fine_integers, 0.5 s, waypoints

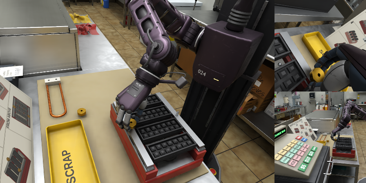R 530 -20 117, 0 0 -100, 100 1 0, 25, tips 12 19 105, 20 57 105, 5 57 106, -8 34 56, -18 33 50. Base. Camera 797 207 484, -62 -51 -60, -70 71 11
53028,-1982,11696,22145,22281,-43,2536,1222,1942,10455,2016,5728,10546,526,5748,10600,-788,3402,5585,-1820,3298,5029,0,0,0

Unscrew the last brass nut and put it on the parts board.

52986,-2036,11609,11000,29415,-110,741,1389,3903,9968,1822,4668,10273,515,4741,10186,-804,3403,5257,-1720,3298,4829,7,2,4
